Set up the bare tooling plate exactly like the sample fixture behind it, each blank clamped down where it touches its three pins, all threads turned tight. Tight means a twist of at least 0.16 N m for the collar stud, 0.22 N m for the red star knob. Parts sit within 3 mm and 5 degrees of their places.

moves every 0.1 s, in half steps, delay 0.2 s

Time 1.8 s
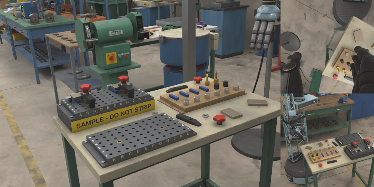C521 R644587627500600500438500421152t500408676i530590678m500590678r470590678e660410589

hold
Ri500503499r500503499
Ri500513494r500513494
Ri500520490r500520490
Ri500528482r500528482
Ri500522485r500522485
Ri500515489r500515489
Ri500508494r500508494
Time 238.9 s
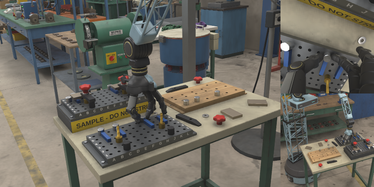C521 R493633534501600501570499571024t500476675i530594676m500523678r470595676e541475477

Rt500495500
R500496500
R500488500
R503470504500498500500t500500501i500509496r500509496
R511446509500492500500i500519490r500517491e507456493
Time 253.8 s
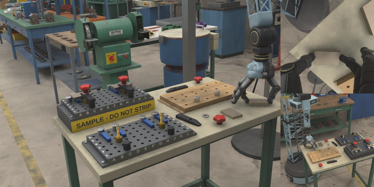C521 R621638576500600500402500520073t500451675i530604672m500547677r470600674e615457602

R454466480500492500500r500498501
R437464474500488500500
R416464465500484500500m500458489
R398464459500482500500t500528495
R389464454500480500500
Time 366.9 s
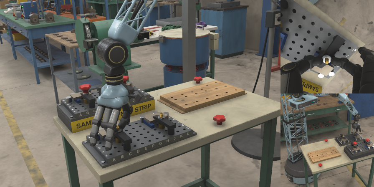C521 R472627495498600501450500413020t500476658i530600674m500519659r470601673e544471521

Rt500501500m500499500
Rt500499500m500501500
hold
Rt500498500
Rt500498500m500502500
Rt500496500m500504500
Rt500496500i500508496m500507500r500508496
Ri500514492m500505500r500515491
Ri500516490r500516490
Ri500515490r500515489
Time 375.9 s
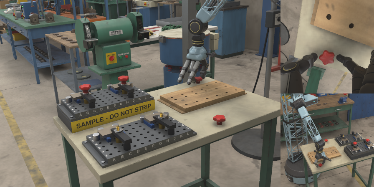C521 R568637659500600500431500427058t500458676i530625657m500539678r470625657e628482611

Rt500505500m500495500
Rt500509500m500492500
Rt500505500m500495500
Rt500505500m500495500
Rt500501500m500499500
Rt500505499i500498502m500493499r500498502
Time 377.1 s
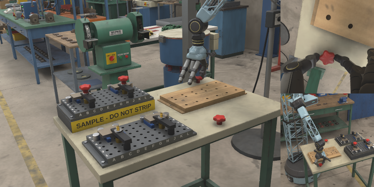C521 R568636659500600500431500427041t500466676i530617663m500530678r470617664e629482611

R466454419500458500500i500492505m500482495r500492505e487438488
R457454394500448500500i500492505r500492505e476434483
R451462379498440500500i500492505r500492505
R447468376498438500500i500492505r500492505
R447476374498436500500
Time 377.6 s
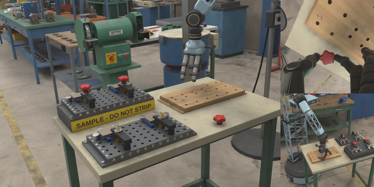C521 R560624641500600501458501409040t500466676i530605671m500530678r470605671e626467608

R449476375498436500500
R449478375498436500500
R449478375500436498500e453476472
R447480374500436498500e451478470
R447480374498436500500
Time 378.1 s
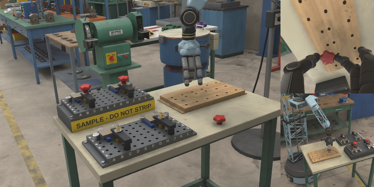C521 R547618608500600500516500401040t500467676i530598675m500530678r470598675e615454601

R447482374498438500500
R449482375498438500500
R449484375498436500500
R448486372498436500500e446500463
R447486374500436500500e445504461
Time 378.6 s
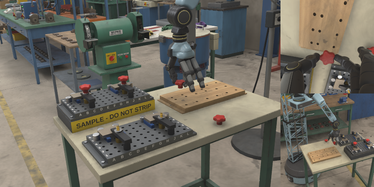C521 R534613575500600500567500426040t500467676i530598675m500530678r470598675e600449591

R450488373500436500500e443508458
R449488375498436500500e441508454
R449492375498438500500e440514452
R449496377500438500500e440522452
R452502383500442500500e442528452
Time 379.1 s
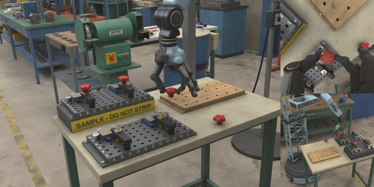C521 R521610542500600500597500476040t500467676i530598675m500530678r470598675e585450580

R463512409498454502500e451532459
R475520440498470502500e465526471
R490516468500484502500e480518483
R496506487500494502500
R499500496
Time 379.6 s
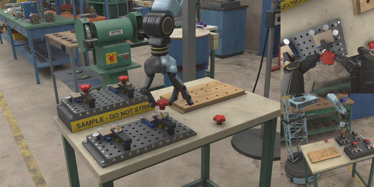C521 R511612519500600500598500517040t500467676i530598675m500530678r470598675e572457569

R500500500500500500500
hold
hold
R498506500
R496514501502500500500
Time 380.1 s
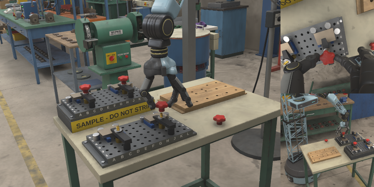C521 R511613518500600500598500519040t500467676i530598675m500530678r470598675e570458568

R496522499
R500522498
R502514500
hold
R500500500
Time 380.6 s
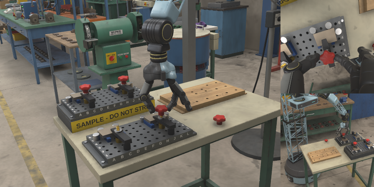C521 R510617518500600501598500519040t500467676i530598675m500530678r470598675e569460567

hold
R500500500500506500500
R500500500500536500500e479466459
R500500500500568502500e465444427
R500500498502586502500
R500500500500590500500
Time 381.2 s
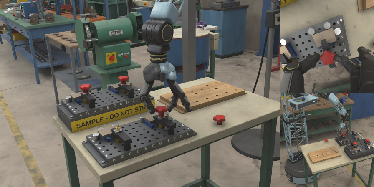C521 R511617518500600501600500509040t500467676i530598675m500530678r470598675e567459564

R500500500500592500500
R500500500500592502500
R498500498500592502500
R498500500500594500500
R498500500500596500500
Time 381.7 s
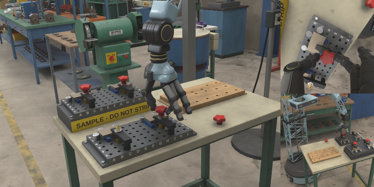C521 R511618518500600501575501434040t500467676i530598675m500530678r470598675e561450551

R498500500502598500500
R498500498502602502500
R498500500500606502500
R498500500500610502500
R498500500500612500500
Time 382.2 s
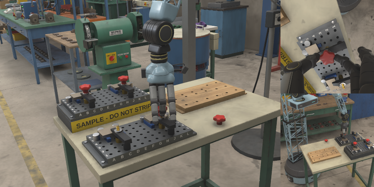C521 R511618518500600501496501400040t500467676i530598675m500530678r470598675e557444538

R498500500500612500500
R498500500500612500500
R498500500500612500500
R498500500500612500500
R498500502500612500500
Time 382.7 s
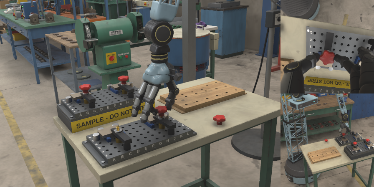C521 R511618518500600500413500450040t500466676i530598675m500530678r470598675e553441525

R498500502500612500500
R500500502500612500500
R500500502500612502500
R500500502502612502500
R500500500500610500500
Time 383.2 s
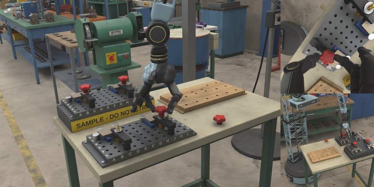C521 R511618518500600500412500548040t500466676i530598675m500530678r470598675e551440513

R500500500500610500500
R502500502500612500500
R502500500500612500500
R502500500500612500500
R502500500500610500500e494508453
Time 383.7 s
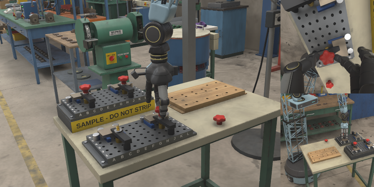C521 R511618518500600500495500600040t500466676i530598675m500530678r470598675e549441501

R502500500500610500500
R502500500500610500500
R502500498502610500500
R500500498502608500500
R500500498500606500500
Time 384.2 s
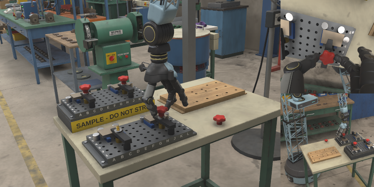C521 R511618518500600500582500557040t500466676i530598675m500530678r470598675e547443489

R502500498500602502500
R500500498500596502500
R500500498500566500500
hold
R500500500500504500500
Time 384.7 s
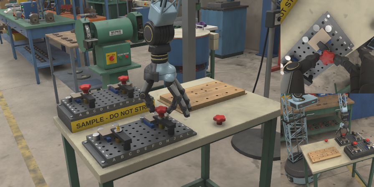C521 R511618518500600500594500466040t500466676i530598675m500530678r470598675e547448474

hold
Rt500511497m500485495r500501499
R500500498t500504499m500494498
Rt500499500m500500501r500501500
Rm500501500r500500501
Rt500499500r500499501
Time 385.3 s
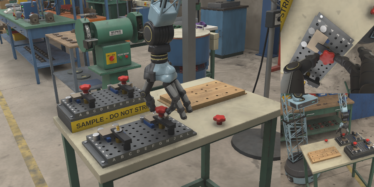C521 R511618518500600500589500454041t500466676i530598675m500530678r470599675e547449472

Rt500499500m500501500
Rt500498500m500502500r500499500
Rt500494500i500506497m500507500r500506496
Rt500492500i500515491m500507500r500516490
Rt500495500i500515491r500518488
Rt500499500i500513491r500518487
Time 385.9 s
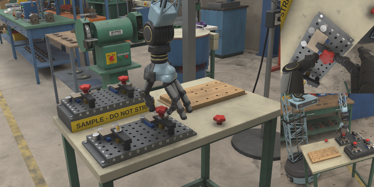C521 R511618518500600500589500455048t500462676i530599675m500534678r470599675e547449472

Ri500510492r500512491
R500500500500498500500r500509493
R500500500500468500500i500506495
R500500502500432500500i500506495r500502498
R502498502500406500500
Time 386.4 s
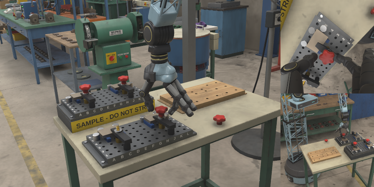C521 R511618518500600500589500455057t500458676i530614666m500539678r470621660e547449472

R502498502500398500500i500506495r500501499
R500498500500394500500r500503497
R500500500500392500500
R500498500500390500500i500505496
R500498500500390500500i500505496
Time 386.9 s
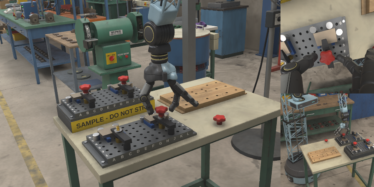C521 R511618518500600500595500533057t500459676i530618663m500539678r470622659e547444484

R500500498500390500500i500505496
R500500500500390498500
R502500500500388498500i500502498
R500498500498390500500
R500498500498390500500
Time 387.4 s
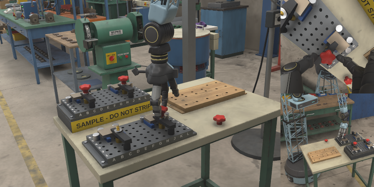C521 R511618518500600501522499597057t500459676i530624658m500539678r470622659e548441497

R500498502500390500500
R500500500500390500500
R502500500500390500500
R502500502500390500500
R502500502500390498500
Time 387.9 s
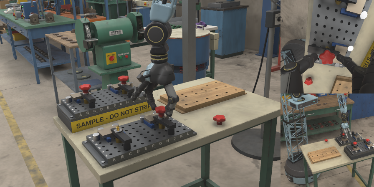C521 R511618518500600501429500570057t500459676i530625657m500539678r470622659e550440509

R500500500500390498500
R500500498498390500500
R500498500498390500500
R502498502500390500500
R500498500500390500500
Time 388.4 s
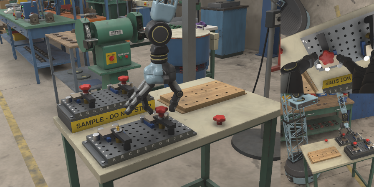C521 R511618517500600500403500476057t500459676i530625657m500539678r470622659e552441521

R500500498500390500500
R500500500500392500500
R502500500500394500500
R502500500500396500500
R500500500500398500500
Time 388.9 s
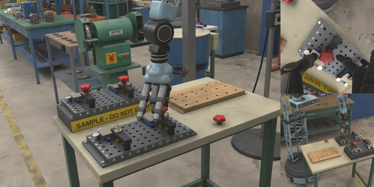C521 R511617518500600500469500405057t500459676i530625657m500539678r470622659e556443534

R500500502500400500500
R500500502500404500500e521526559
R500500500500406500500
R500500500500408500500
R500500498500410500500
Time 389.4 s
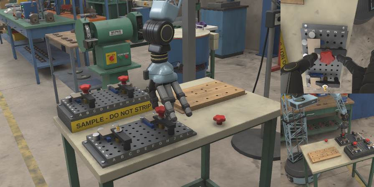C521 R511617518500600500558500418057t500459676i530625657m500539678r470622659e560448548

R500500498498412500500
R502500500500412500500e520532547
R502502502500414500500e524536551
R500500502500438500500e519528539
R500500500500472500500
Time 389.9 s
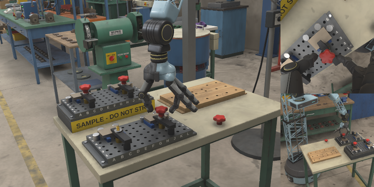C521 R511617517500600500599500488057t500459676i530625657m500539678r470622659e565454559

hold
hold
Rt500501500m500499500r500502498
Rt500505500m500496500
Rm500495500
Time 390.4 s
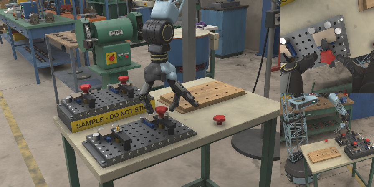C521 R511617518500600500599500516057t500459676i530625657m500539678r470622659e567458564

Rt500506500m500495500r500503497
Rt500506500m500495500
Rt500506500m500495500
Rt500503499i500499501m500496499
Rt500505498i500495504m500490497r500501499
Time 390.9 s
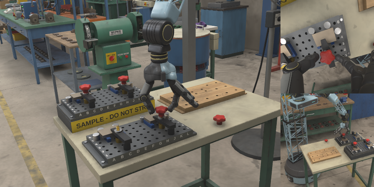C521 R511617518500600500599500516046t500464676i530625657m500534678r470621660e567458564

Rt500509497i500493506m500484495r500497502
Rt500511497i500493506m500482495r500494505
R500498500500502500500t500512497i500492506m500482495r500493505
R500498500500528500500i500492506r500495504e486476470
R500498500500562500500i500492506r500495503e467448427
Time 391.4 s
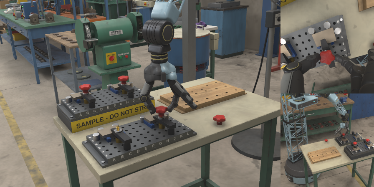C521 R511618518500600500599500515041t500467675i530618662m500531678r470614666e567458564

R498498498500586500500i500492505r500494504
R498498500500594500500i500492505
R500498502500594500500t500511497i500492505r500495503
R500498500500594500500i500492504
R500498500500596500500
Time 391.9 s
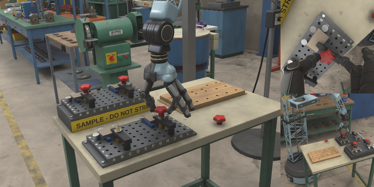C521 R511618518500600500589500454041t500467675i530606671m500531678r470607671e562450551

R500498500500600500500i500496502r500497501
R502498500500604500500i500495502r500497501
R500498500500606498500r500497502
R500498500500610498500r500495502
R502498500500612500500
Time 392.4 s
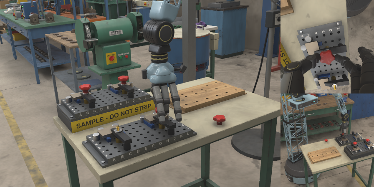C521 R511618518500600500518500402040t500467676i530597675m500531678r470601673e557445539

R502498500502612500500r500498501
R502498500502610500500r500497501
R502498500500610500500
R502498500500612500500
R502498500500612500500
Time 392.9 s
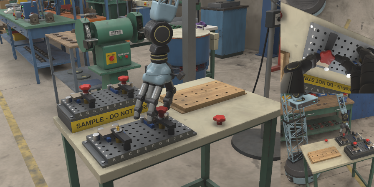C521 R511618518500600500426500433041t500467675i530595676m500531678r470597676e553441525

R502498498500610500500
R502498498500610500500
R502498498500612500500
R502498498500612500500
R500498498500610500500
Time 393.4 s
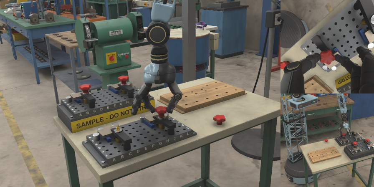C521 R511618518500600500402500519041t500468675i530595676m500531678r470594676e551440513

R500498498500610500500
R500498498500612500500
R500498498500612500500
R500498498500610500500
R500498498500610500500
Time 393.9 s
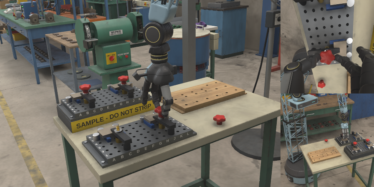C521 R511618518500600500475500597041t500468675i530595676m500531678r470594676e549441502

R500498498500610502500
R500498498500612502500
R500498498500610500500
R500498498500608500500
R500498498500604500500
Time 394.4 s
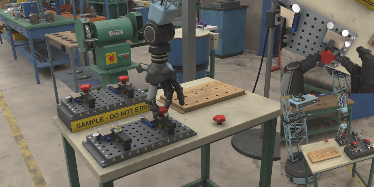C521 R511618518500600500569500572041t500468675i530595676m500531678r470594676e548443489

R500498500500600500500
R500498500500598500500
R500498500500596500500
R500498500500592500500e502520452
R500498500500564500500
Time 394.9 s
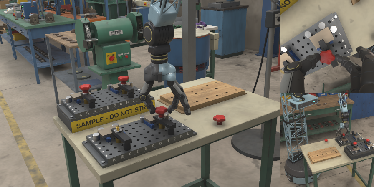C521 R511618518500600500599500487041t500468675i530595676m500531678r470594676e547449474

R500498500502528500500
R500498500500506502500
hold
hold
Rt500509498m500483496
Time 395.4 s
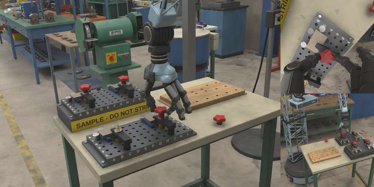C521 R511618518500600500587500451041t500468675i530595676m500531678r470594676e547452467

Rt500504499m500492498
Rt500499500m500500501
Rm500501500
Rt500499500
R502500500t500499500m500500499
Rt500498500m500501500
Rt500494500i500505497m500505500r500506497
Rt500492500i500516492m500506500r500516491
Rt500494500i500517491m500505500r500517491
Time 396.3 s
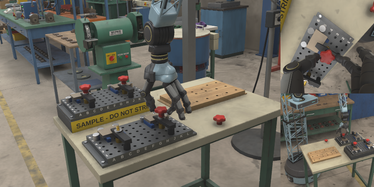C521 R511618518500600500587500452045t500465676i530595676m500534678r470594676e547451468

Rt500497500i500520487m500502500r500516490
Ri500514490r500514490
Ri500512491r500513490
R500500500500474500500i500507494
R500500500502436498500
